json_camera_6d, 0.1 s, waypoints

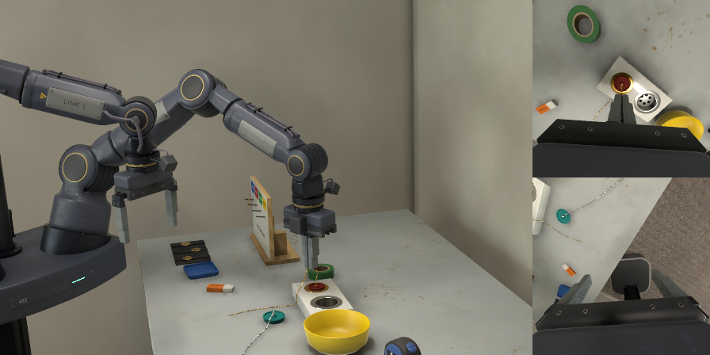R -230 99 1602, 5 96 26, -67 23 -70, 110. L 97 182 1755, 6 96 26, 70 15 -70, 1. Camera 736, -6 -96 -26
{"right": {"position": [-0.230, 0.099, 1.602], "rotation": [0.738, 0.140, -0.660, -0.672, 0.230, -0.704], "gripper": 0.110}, "left": {"position": [0.097, 0.182, 1.755], "rotation": [0.712, -0.224, 0.665, 0.700, 0.152, -0.698], "gripper": 0.001}}

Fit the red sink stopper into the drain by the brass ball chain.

{"right": {"position": [-0.230, 0.099, 1.602], "rotation": [0.738, 0.139, -0.660, -0.672, 0.230, -0.703], "gripper": 0.110}, "left": {"position": [0.097, 0.184, 1.755], "rotation": [0.704, -0.225, 0.674, 0.708, 0.153, -0.689], "gripper": 0.000}}
